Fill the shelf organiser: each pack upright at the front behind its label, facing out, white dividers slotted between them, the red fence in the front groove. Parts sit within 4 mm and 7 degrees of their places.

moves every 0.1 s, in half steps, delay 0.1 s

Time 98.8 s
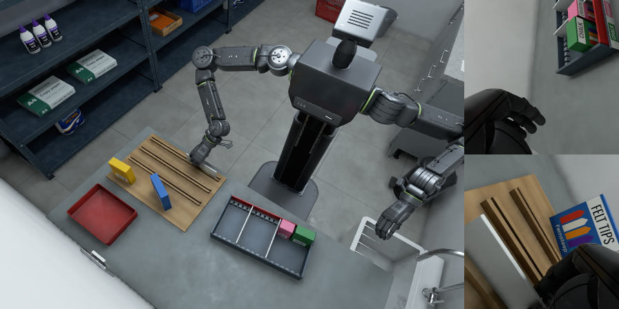C556 R475763418473595516447500415000t513531604i518544605m504544605r489542603l477541592e481688497 L643723332514586452595502532065t512500605i518422605m503422606r490422602l477421590e717682405

R502492501i499495498
R502480501
R502466501500500500500
R507440495500496500500m500498499
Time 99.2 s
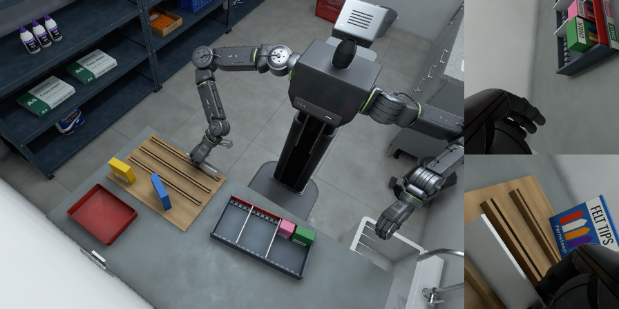C556 R476762418473595516447500415000t513531604i518543605m503543605r489542603l477541592e481687498 L643723332514586452595502532065t512500605i518422605m503422606r490422602l477421590e717682405

R518418483500490500500
R541408461500478500500
R561410440500466500500
R580426422500454500500
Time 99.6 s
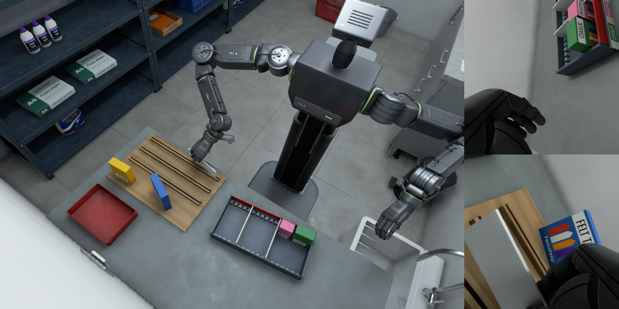C556 R478751416472595515452500413000t513532604i517545606m503543605r489540602l477541592e481684499 L643723332514586452595502532065t512500605i518422605m503422606r490422602l477421590e717682405

R588440415500450500500e489504435
R592452413500448500500e490506425
R590460412500448500500i500493497e492504417
R590466412498448499500e498508415
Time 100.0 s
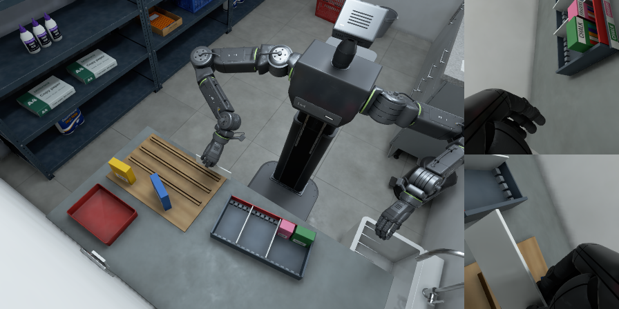C556 R491740402469595508476500403000t513532604i517545606m503543605r489540602l477541592e479684489 L643723332514586452595502532065t512500605i518422605m503422606r490422602l477421590e717682405

R590472412498448499500e502508411
R591476410498448499500e506508408
R591478410498448499500e510504405
R590482412500448500500e513498403
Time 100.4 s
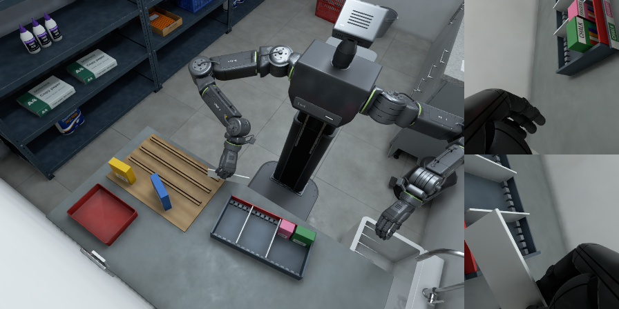C556 R506735387468595499505500400000t513532604i518545605m503543605r489540602l477541592e479686475 L643723332514586452595502532065t512500605i518422605m503422606r490422602l477421590e717682405

R590482412498448499500
R590486412498448499500
R590486412499448497500
R590488412498448499500
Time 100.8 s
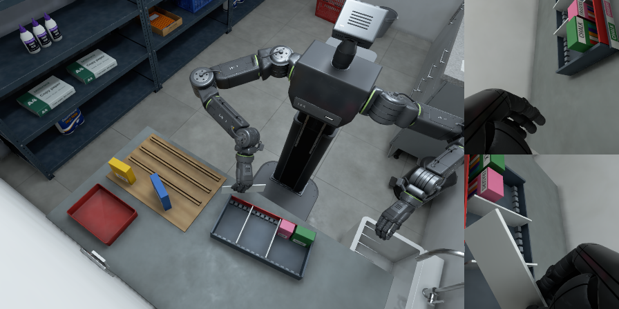C556 R522732370470595489537500407000t513532604i518545605m503543605r489540602l477541592e483685455 L643723332514586452595502532065t512500605i518422605m503422606r490422602l477421590e717682406

R587490413498448499500t499511496
R587492413498448499500
R587492413498448499500
R588494411498448499500
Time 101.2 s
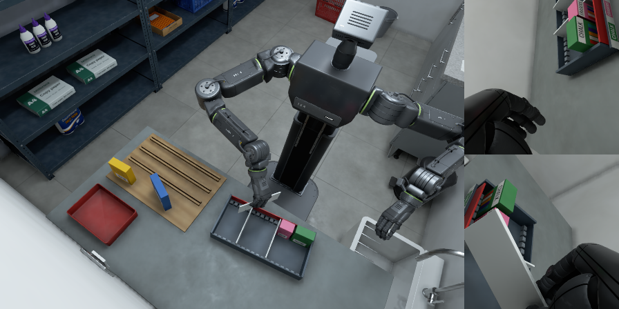C556 R535731357475595482560500420000t513532604i518545605m503543605r489540602l477541592e488685443 L643723332514586452595502532065t512500605i518422605m503422606r490422602l477421590e717682406

R588496411498448499500
R586498410498448499500
R585500412498448499500
R582502414498450499500
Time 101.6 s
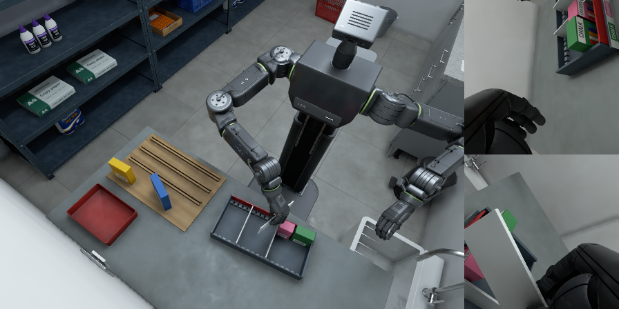C556 R550730341481595475581501441000t513532604i518545605m503543605r489540602l477541592e499685428 L643723332514586452595502532065t512500605i518422605m503422606r490422602l477421590e717682406

R575508422498454499500
R557520444498466499500
R536532467498480499500
R516530488498490499500e535512485
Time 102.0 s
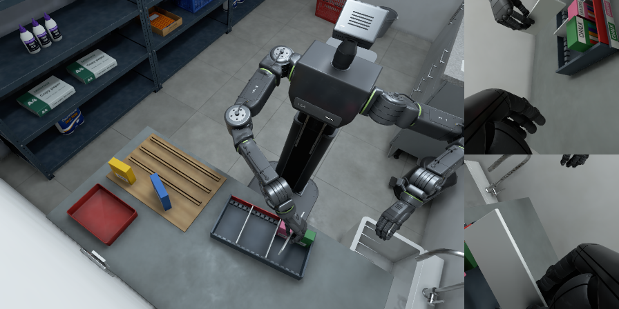C556 R562732327489595471593500464000t513532604i518545605m503543605r489540602l477541592e516687415 L643723332514586452595502532065t512500605i518422605m503422606r490422602l477421590e717682406

hold
hold
hold
hold
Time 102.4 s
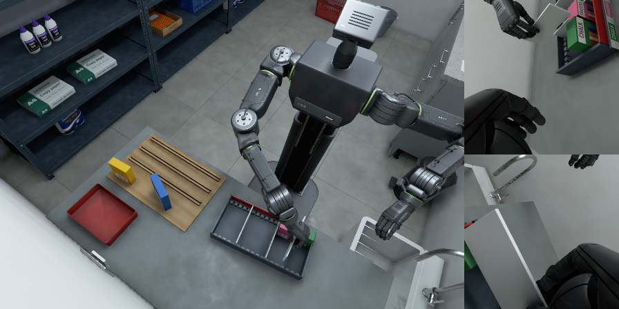C556 R564735325490595470595500468000t513532604i518545605m503543605r489540602l477541592e520688413 L643723332514586452595502532065t512500605i518422605m503422606r490422602l477421590e717682406

hold
hold
hold
R497498505
hold
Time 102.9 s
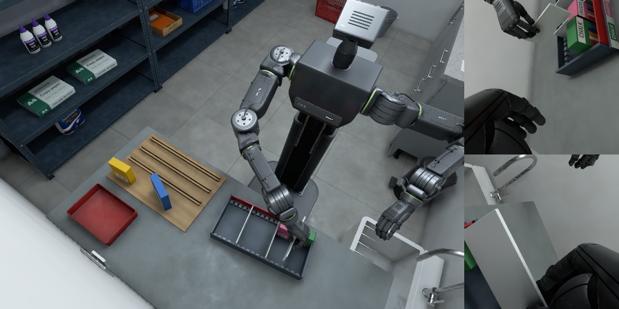C556 R565736325490595470595500468000t513532604i518545605m503543605r489540602l477541592e520688413 L643723332514586452595502532065t512500605i518422605m503422606r490422602l477421590e717682406

Rt498511496m500499500r501497498
hold
R500498504
hold
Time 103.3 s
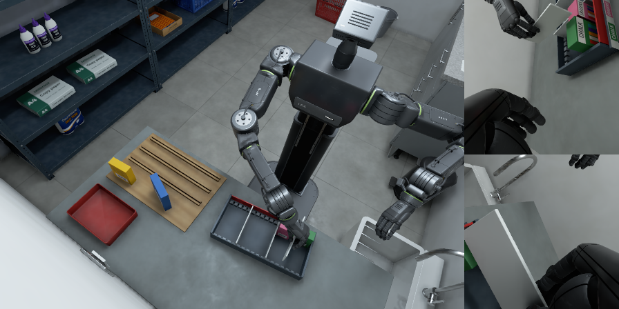C556 R564736326490595470595500468000t513532604i518545605m503543605r490540602l477541592e520689413 L643723332514586452595502532065t512500605i518422605m503422606r490422602l477421590e717682406

Ri499492497r500499499
R499500506503496499500
R499502506504490497500
R501504507506484497500
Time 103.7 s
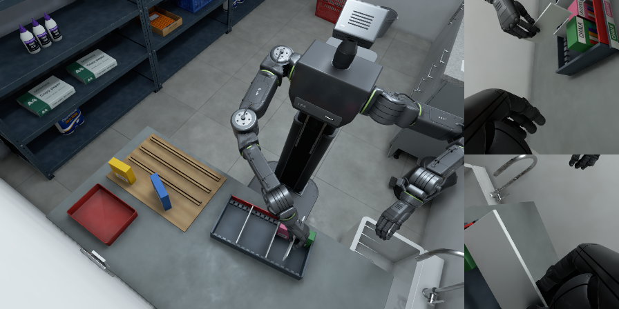C556 R564736326491595471595500469000t513532604i518545605m503543605r489541602l477541592e520689413 L643723332514586452595502532065t512500605i518422605m503422606r490422602l477421590e717682406

R501508507504484497500e517498489
R501526507504488497500e518502492
R499548506e518514496
R500566504e524528497
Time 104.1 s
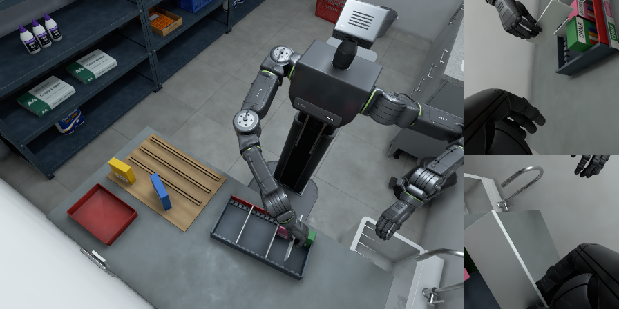C556 R565738327494596473597499477000t513532604i518545605m503543605r489541602l477541592e523689412 L643723332514586452595502532065t512500605i518422605m503422606r490422602l477421590e717682406

R501572503
R499572502
R498566504
R499556502
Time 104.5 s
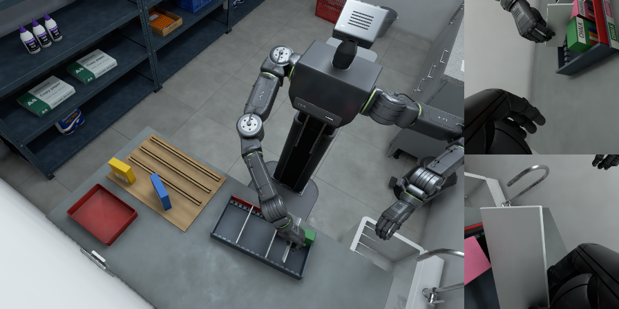C556 R565749326495596473597499477000t512532604i518544605m503544605r489541602l477541592e526694412 L643723332514586452595502532065t512500605i518422605m503422606r490422602l477421590e717682406

R499544502i499493497m501496498r500500501
R499534502t502510497i499495498m501494497
R498530504
R494534503t503509497i500497499r501496498
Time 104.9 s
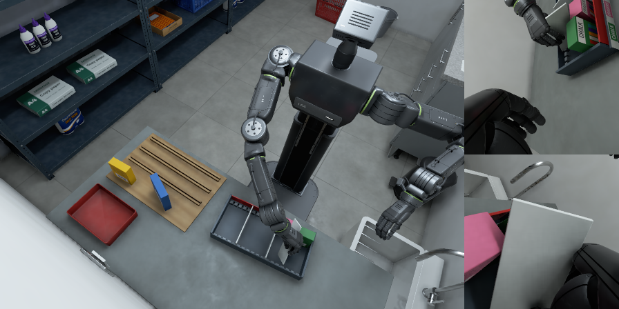C556 R565756326495596473597498478000t510532603i517543605m504546606r489541603l477541592e530697412 L643723332514586452595502532065t512500605i518422605m503422606r490422602l477421590e717682406

R492538502
R492538502t505509497
R491536504t504511497i500495498m500494497r502495498
R493530505
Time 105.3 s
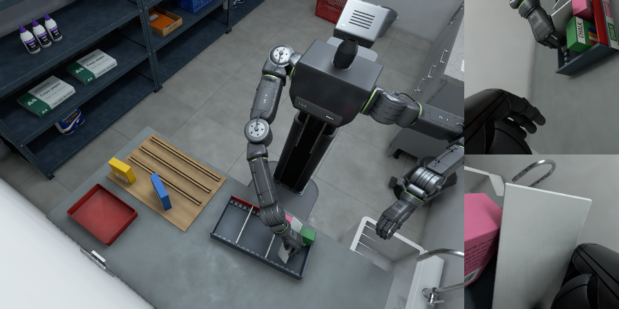C556 R565759326495596472598499478001t509531603i518543605m504546606r488545604l477541592e533699411 L643723332514586452595502532065t512500605i518422605m503422606r490422602l477421590e717682405

hold
hold
Rt512514497i499497499
Rt511514497
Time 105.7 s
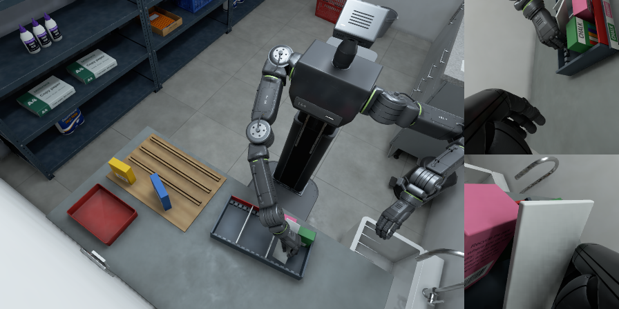C556 R565762326494596472597500478002t502529603i518541604m504546606r488547605l477541592e535700411 L643723332514586452595502532065t512500605i518422605m503422606r490422602l477421590e717682405

hold
R495500504
R495492504
R495478504
